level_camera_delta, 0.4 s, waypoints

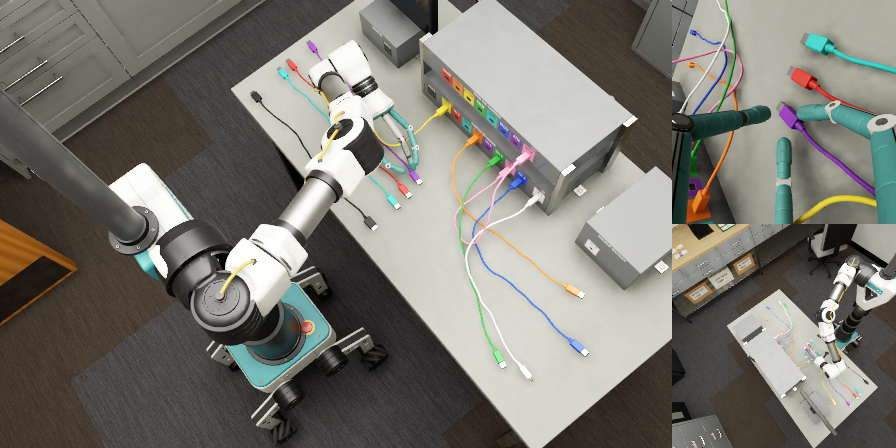R -35 1395 703, 43 58 -69, -31 81 49, 30, tips 0 -21 200, 18 10 200, -18 11 199. Base. Camera 1428, -14 92 37, 99 15 0

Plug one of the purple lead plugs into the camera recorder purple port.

R510518484501500499489t500504500i497499500m502499500 B500500500
